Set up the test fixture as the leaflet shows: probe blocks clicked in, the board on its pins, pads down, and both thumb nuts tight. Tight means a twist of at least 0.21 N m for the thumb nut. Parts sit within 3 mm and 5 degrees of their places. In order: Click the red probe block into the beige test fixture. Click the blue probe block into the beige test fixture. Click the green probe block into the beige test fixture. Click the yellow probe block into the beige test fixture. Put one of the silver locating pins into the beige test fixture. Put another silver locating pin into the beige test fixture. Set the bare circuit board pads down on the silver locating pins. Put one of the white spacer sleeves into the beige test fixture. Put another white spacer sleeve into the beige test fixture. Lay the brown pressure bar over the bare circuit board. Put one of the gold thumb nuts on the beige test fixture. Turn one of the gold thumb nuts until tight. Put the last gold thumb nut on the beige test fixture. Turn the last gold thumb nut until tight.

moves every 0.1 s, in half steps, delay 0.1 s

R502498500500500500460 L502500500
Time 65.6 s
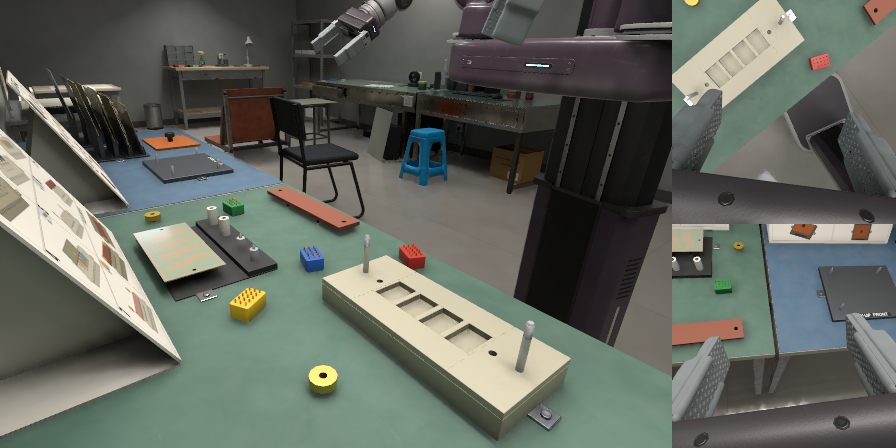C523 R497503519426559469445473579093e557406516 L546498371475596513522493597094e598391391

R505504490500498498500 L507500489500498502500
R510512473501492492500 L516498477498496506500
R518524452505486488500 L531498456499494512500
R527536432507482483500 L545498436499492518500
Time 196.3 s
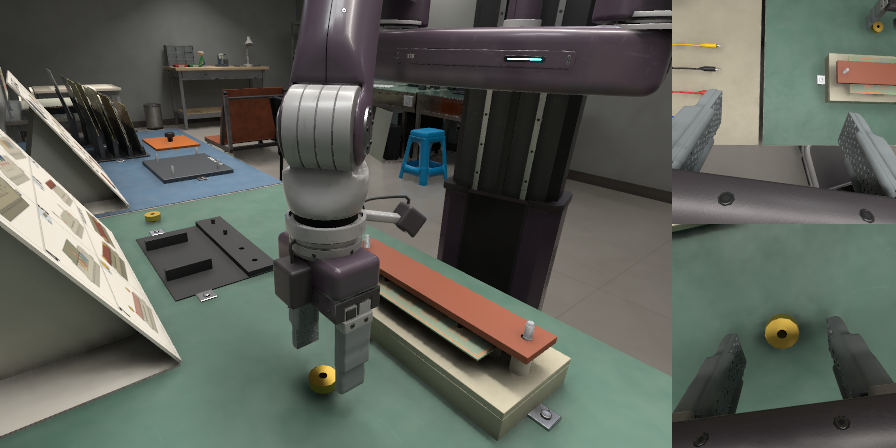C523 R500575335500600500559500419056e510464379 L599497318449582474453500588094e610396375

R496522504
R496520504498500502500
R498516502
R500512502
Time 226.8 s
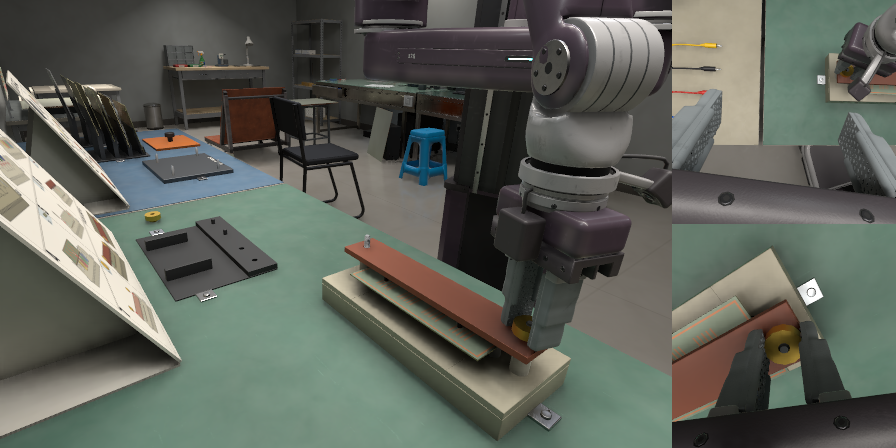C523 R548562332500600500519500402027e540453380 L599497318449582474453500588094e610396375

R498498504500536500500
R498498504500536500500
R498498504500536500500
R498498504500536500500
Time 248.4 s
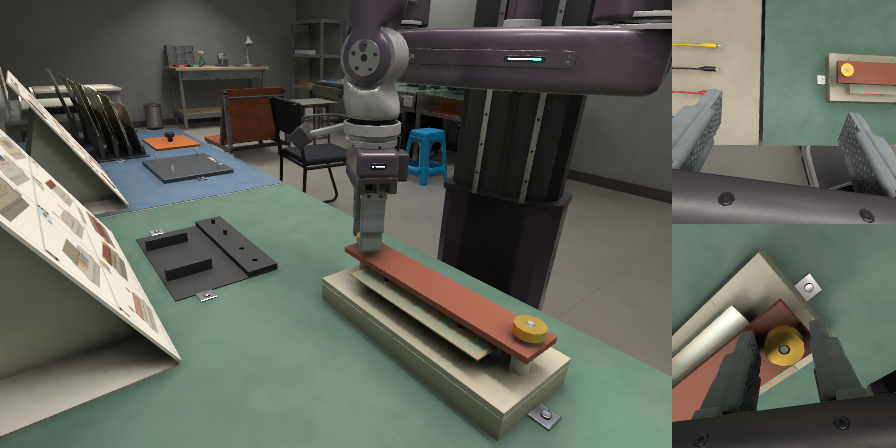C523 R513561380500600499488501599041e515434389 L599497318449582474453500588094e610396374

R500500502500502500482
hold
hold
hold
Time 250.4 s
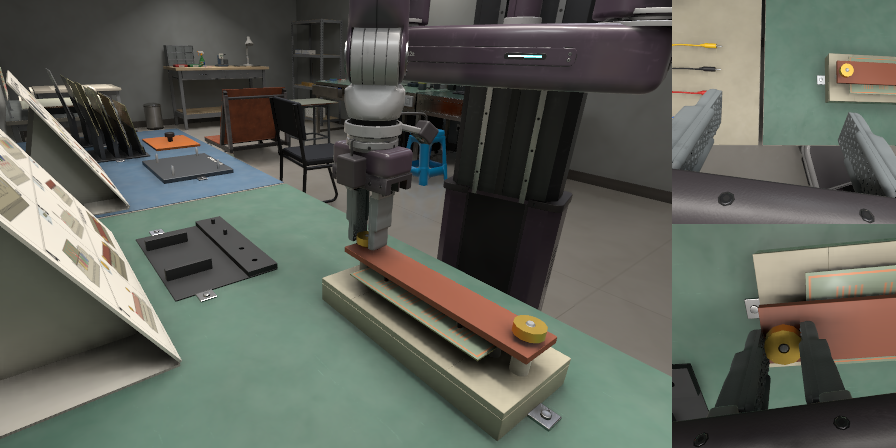C523 R514561380500600501543501410027e515434388 L599497318449582474453499588094e610396374

R498498502498560500500
R498498502500542500500
R498498502500536500500
R498498502500534500500
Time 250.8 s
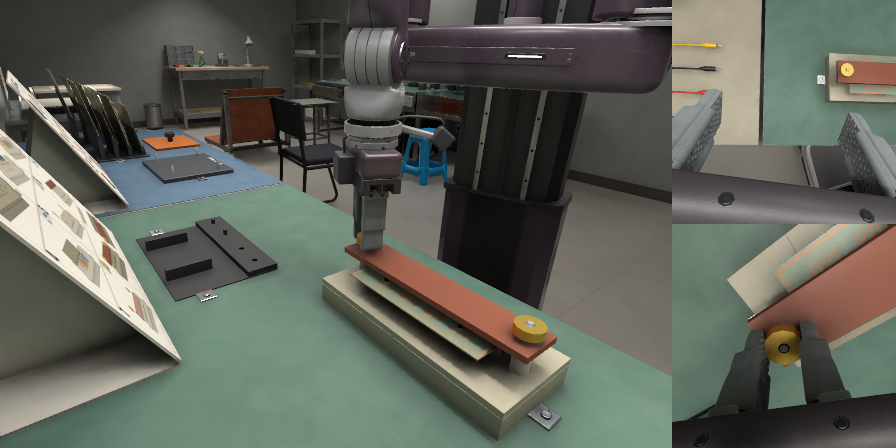C523 R514561380500600501514501401027e515435389 L599497318449582474453500588094e610396375

R498498502500534500500
R498498502500554502500
R498498502500584502500
R498498502500602500500
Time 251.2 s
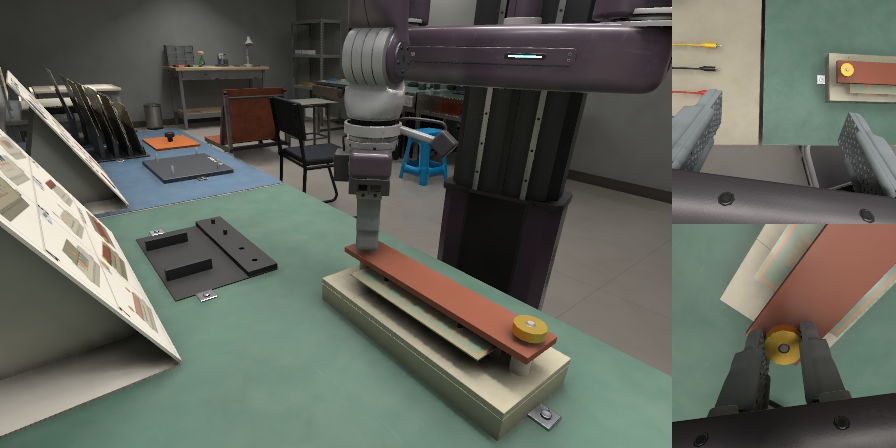C523 R514561380500600501470501404027e515434388 L599497318449582474453500588094e610396375

R498498502498608500500
R498498502500610500500
R498500502500610500500
R498498502500590500500
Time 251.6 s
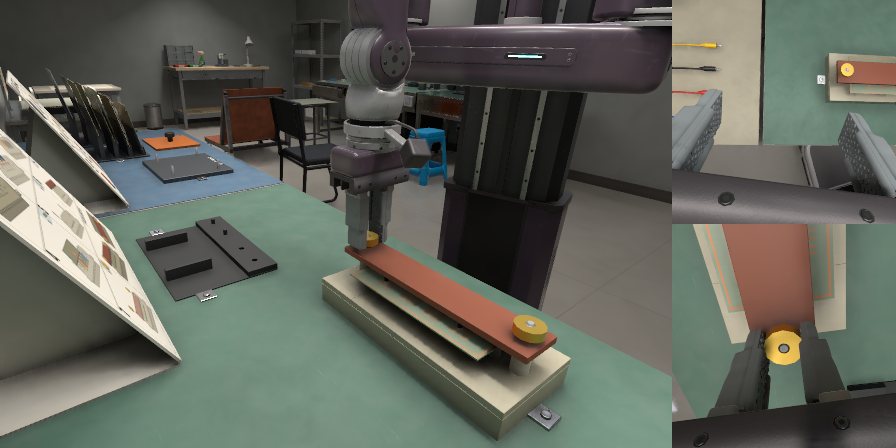C523 R514561380501600500410501457027e515435389 L599497318449582474453500588094e610396375

R498498502500560500500
R498498502500542500500
R498498502500536500500
R498498502500536500500
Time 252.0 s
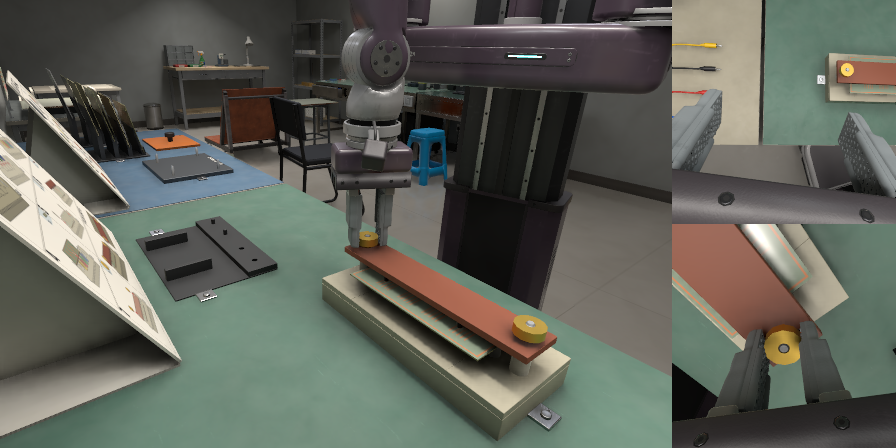C523 R514561380501600500400501496027e515435389 L599497318449582474453500588094e610396375

R498498502500536500500
R498498502500554500500
R498500502500584500500
R498500502500604500500
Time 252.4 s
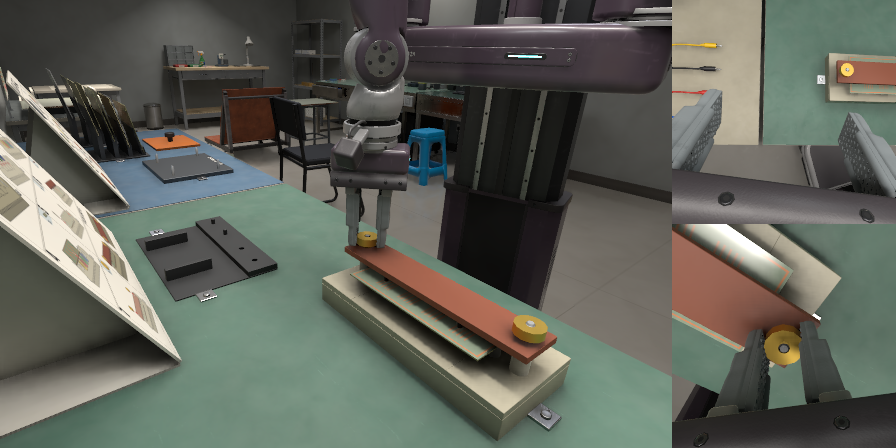C523 R514561380501600500411501545027e515435389 L599497318449582474453500588094e610396375

R498498502500610500500
R498498502500582500500
R498498502500534500500
R498498502500508500500
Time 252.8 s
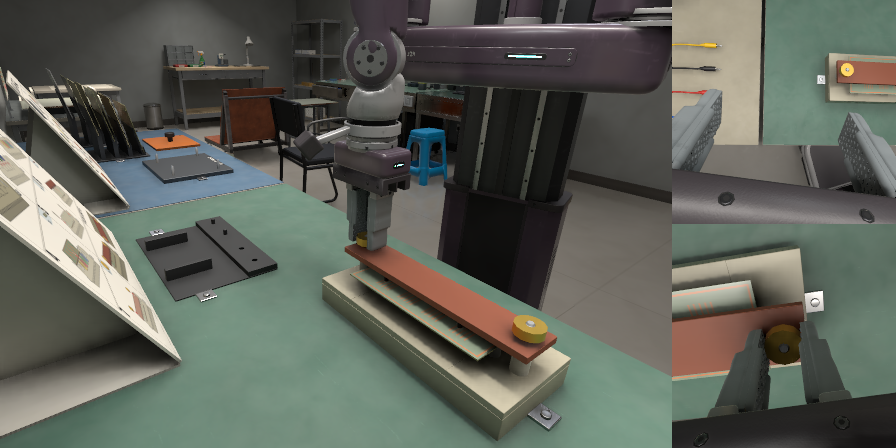C523 R514561380500600499441501581027e515435389 L599497318449582474453500588094e610396375

hold
R498498502500498500514
R498498502500484500500
R498498502500462500500
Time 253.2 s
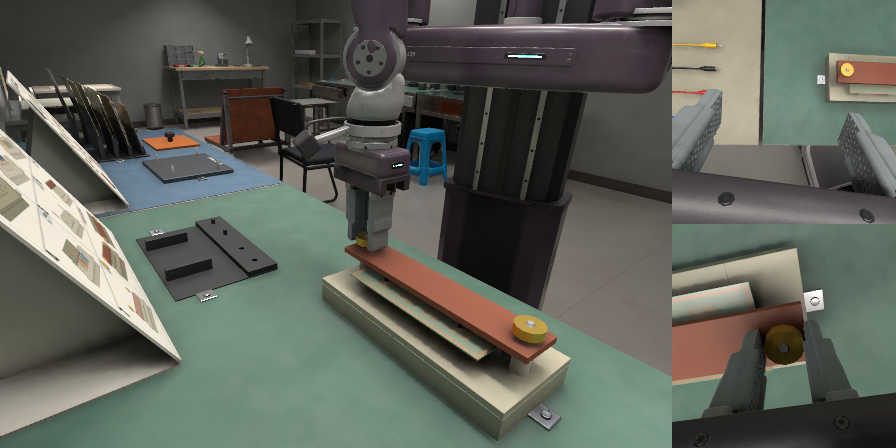C523 R513561380500600500436501577041e515434389 L599497318449582474453500588094e610396375

R500500504500436500500
R500500504500412500500
R500500504500396500500
R500498504500394500500
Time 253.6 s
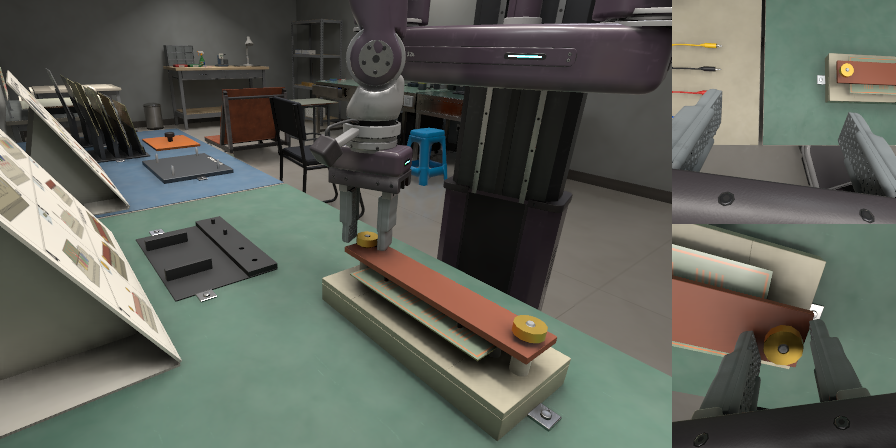C523 R513562380500600500402500520041e515435389 L599497318449582474453500588094e610396375

R500498502500392500500
R500498502500396500500
R498500502500396500500
R498500502500396500500
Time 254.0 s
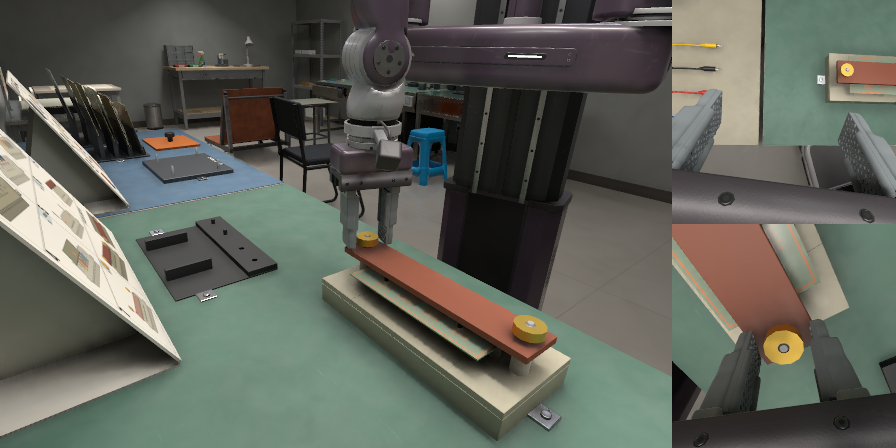C523 R513562380500600501417500444041e515435388 L599497318449582474453500588094e610396375

R500498502500394500500
R500498502500396500500
R500498504500394498500
R498498504500396498500
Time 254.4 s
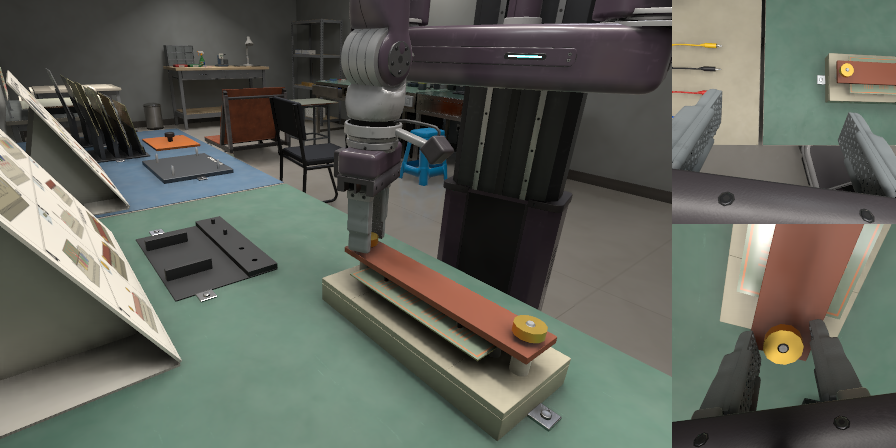C523 R514561380500600501482501402041e515435388 L599497318449582474453500588094e610396375

R498498502500396500500
R500500502500396500500
R500500502500394500500
R500500504500394500500e501502516 Le500498500
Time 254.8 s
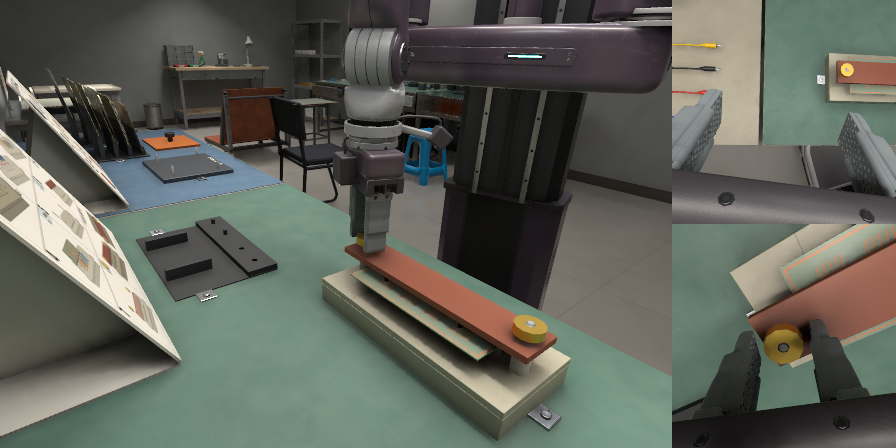C523 R513561380500600501549501413041e515434387 L599497318449582474453500588094e610396375

R498498504500394500500
R498498504500396500500
R500498502500396500500
R500500500500394500500
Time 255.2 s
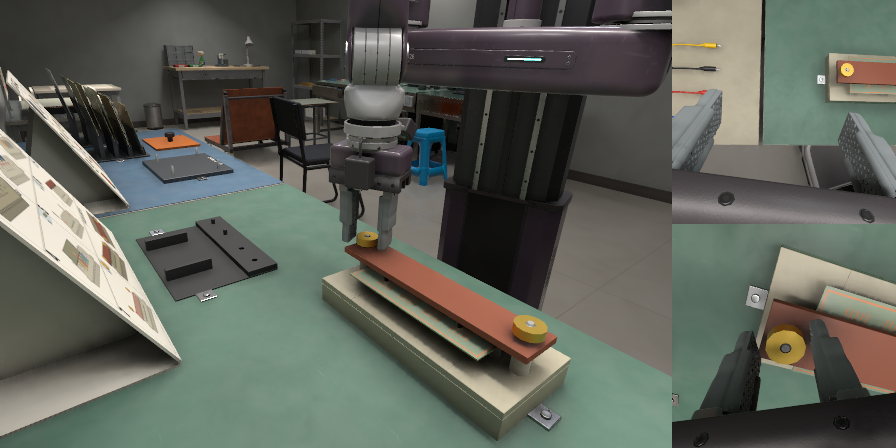C523 R514561380500600500599500484041e516435389 L599497318449582474453500588094e610396374

R498500502500396500500
R498498502500394500500
R500498502500394500500
R500498502498394500500
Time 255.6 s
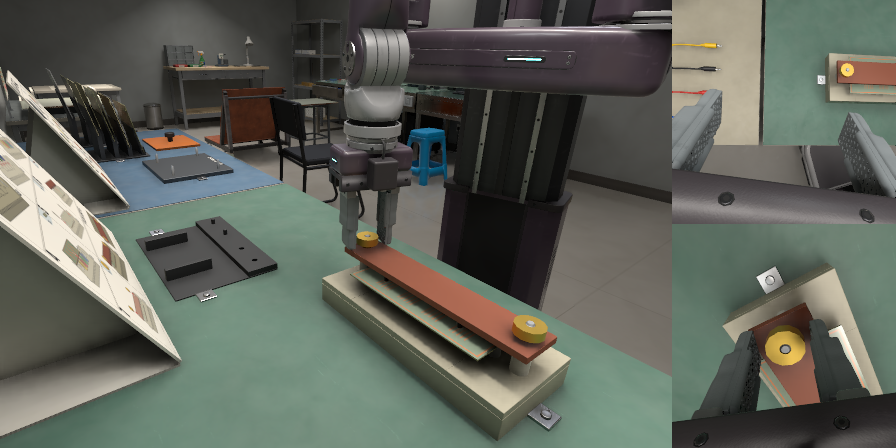C523 R513562380500600500586500551041e516435389 L599497318449582474453500588094e610396374

R500498502498396500500
R498498502500396500500
R498498502500394500500
R500500502500396500500
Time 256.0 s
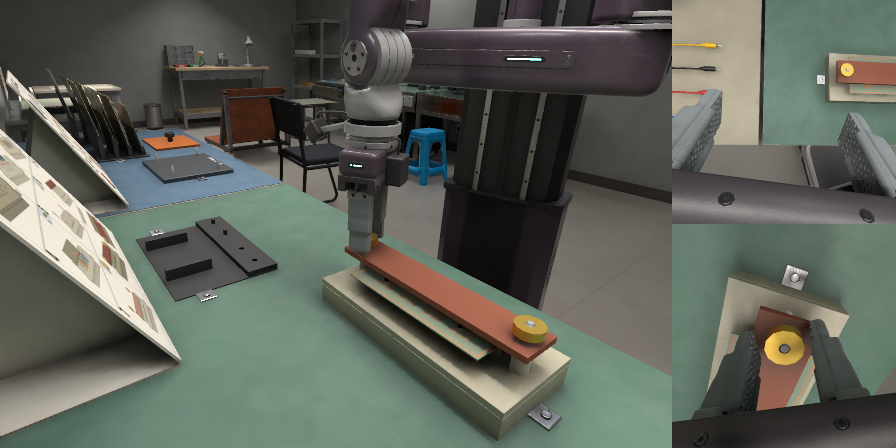C523 R513561380500600500524500597041e515435389 L599497318449582474453500588094e610396374

R500498500500424500500
R500498502500466500500
hold
hold
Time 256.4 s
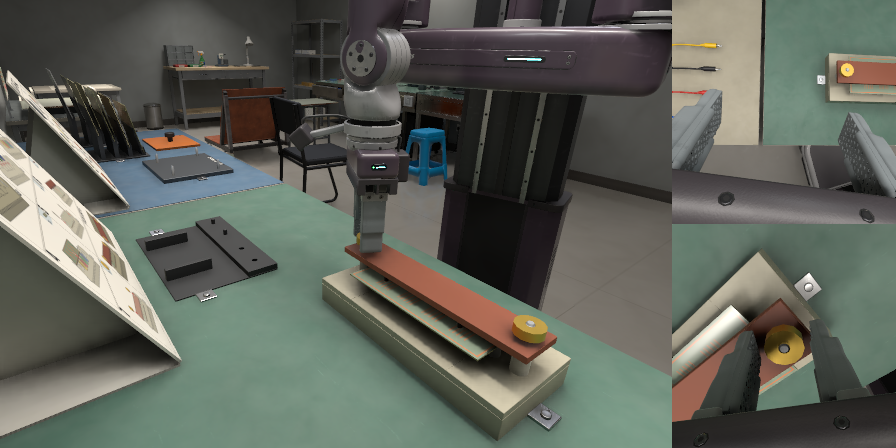C523 R514561380500600500489500599041e515435389 L599497318449582474453500588094e610396374

R498498502500502500481
hold
hold
R500500502
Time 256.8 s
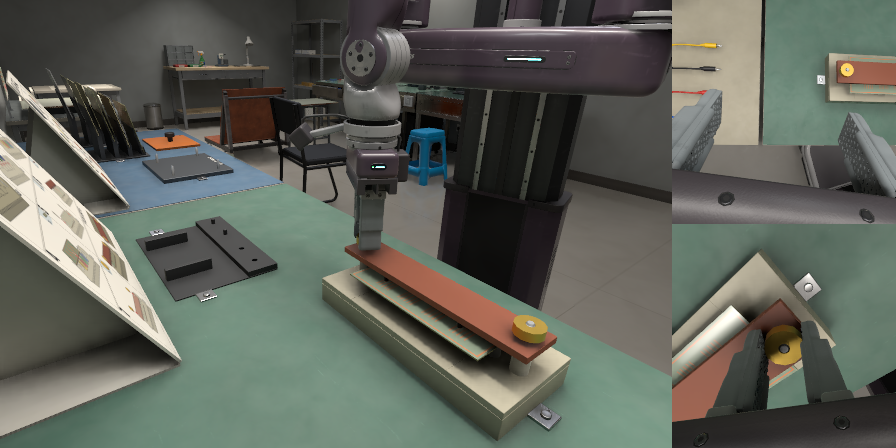C523 R513561380500600500489500599029e515434389 L599497318449582474453500588094e610396374

R500500502498510500500
R500500502498550500500
R500500502500590500500
R500500502500608500500
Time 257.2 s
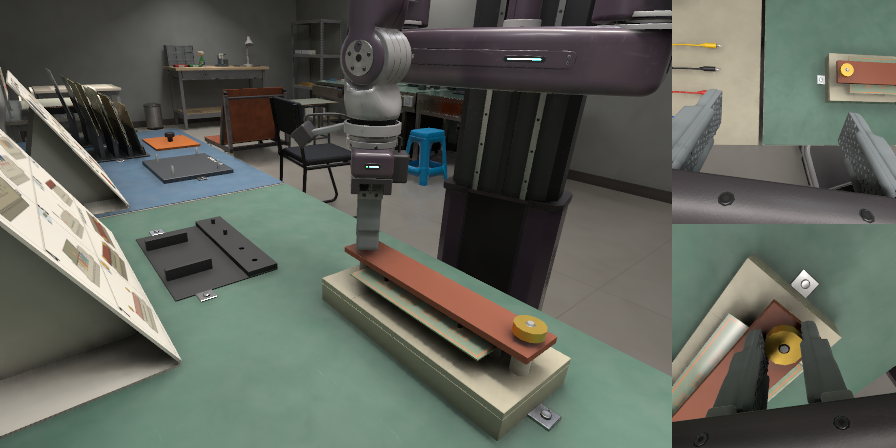C523 R513561380500600500524500597029e516435389 L599497318449582474453500588094e610396374

R500500502500610500500
R500500502500610500500
R498500502500608500500
R498500502500610500500
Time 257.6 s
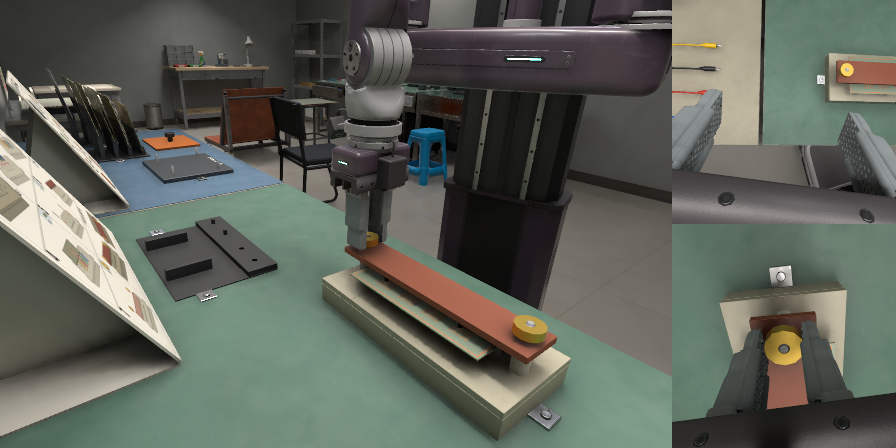C523 R514561380500600500588500548029e516435389 L599497318449582474453500588094e610396374

R498500502500610500500
R498500502500608500500
R498500502500606500500
R498500502500602500500
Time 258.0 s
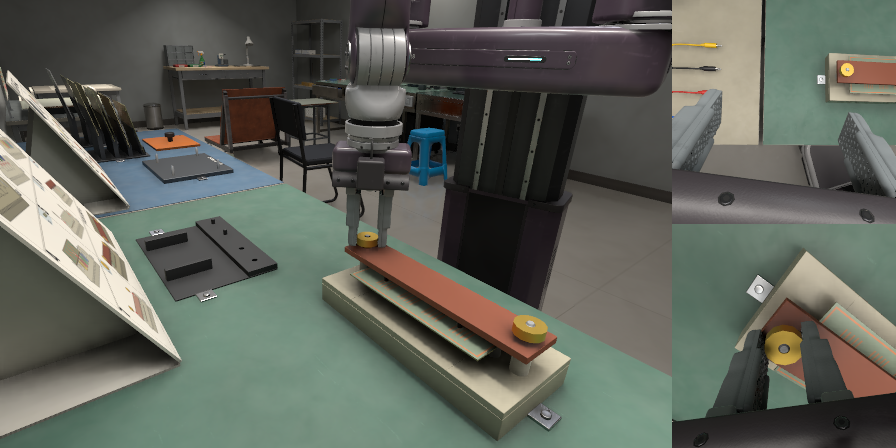C523 R514561380500600501592500460029e516435390 L599497318449582474453500588094e610396374

R498500500500594500500e497498484 Le500502500
R498500502500596500500
R498500502500602500500
R498500502498608500500
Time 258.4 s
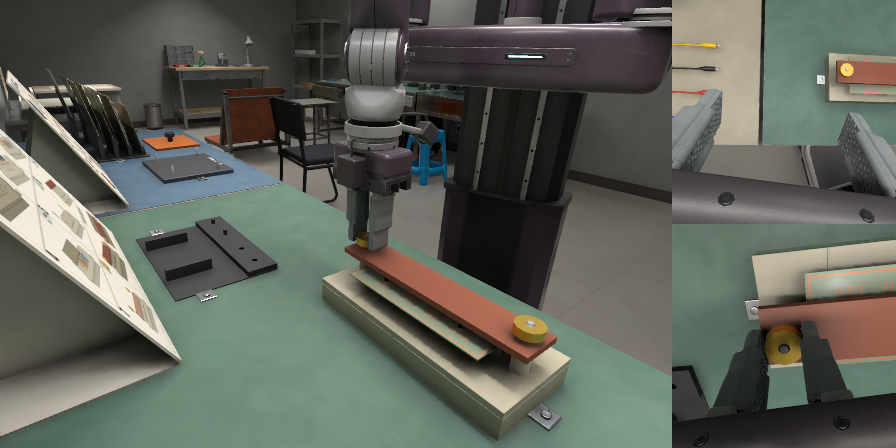C523 R514561380500600501548501412029e515435389 L599497318449582474453499588094e610396374

R496500502498608502500
R496500502500608500500
R496500502500610500500
R498500502500608502500
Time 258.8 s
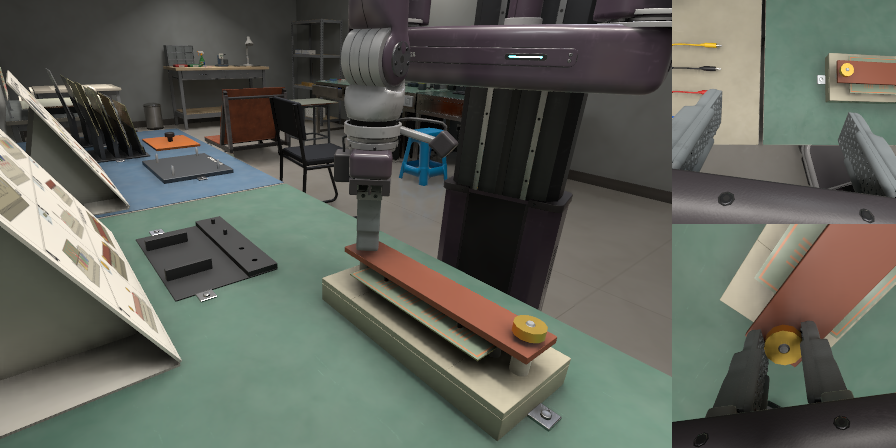C523 R514562380501600500459501409029e515435389 L599497318449582474453500588094e610396375

R498500502500610502500
R498500502500608500500
R498500504500610500500
R498500504500608500500
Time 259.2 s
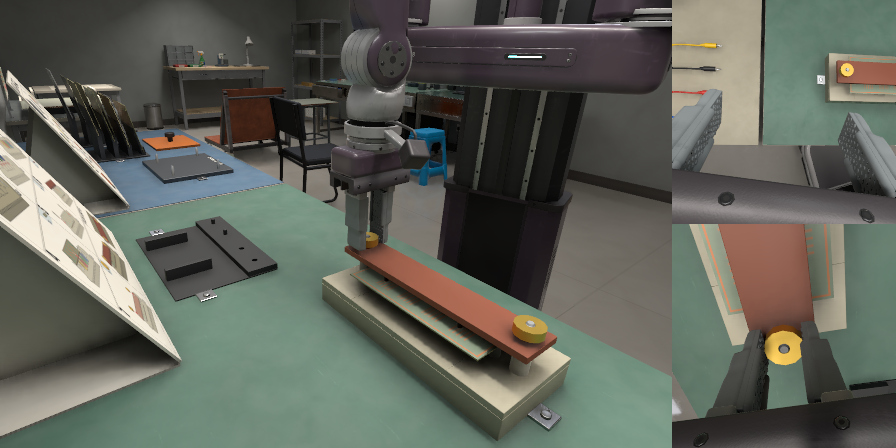C523 R514562380500600500405500468029e515435389 L599497318449582474453500588094e610396375

R498500504500610500500
R498500504500608500500
R498500504500608500500
R498500504500610500500
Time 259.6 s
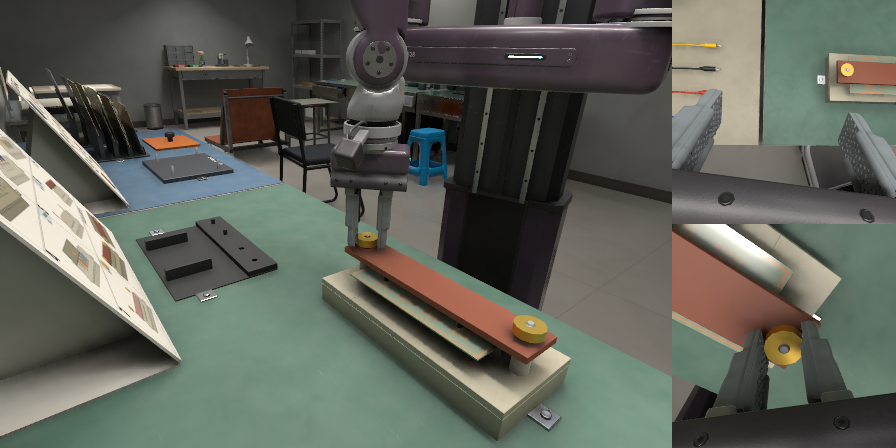C523 R514562380500600500407500538029e515435389 L599497318449582474453500588094e610396375

R498500504500608500500
R498500504500576500500
R500500504500534500500
hold
